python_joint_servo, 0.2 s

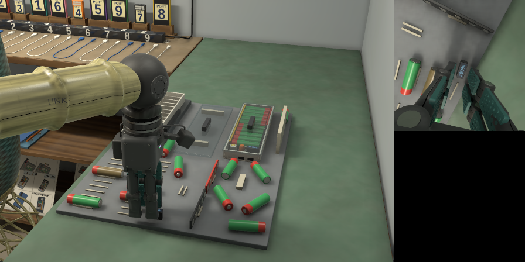R joints 121 52 68 120 -73 -83 -124, 620 -201 41, 0 0 -100, 12 -99 0, 23. Torso joints 459. Camera 879 -876 541, -22 87 -44, 97 25 1
arm.servo_j([2.103, 0.910, 1.179, 2.099, -1.276, -1.452, -2.160])
arm.gripper.move(0.023)
torso.move(0.459)

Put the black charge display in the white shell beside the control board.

arm.servo_j([2.102, 0.911, 1.177, 2.100, -1.279, -1.449, -2.159])
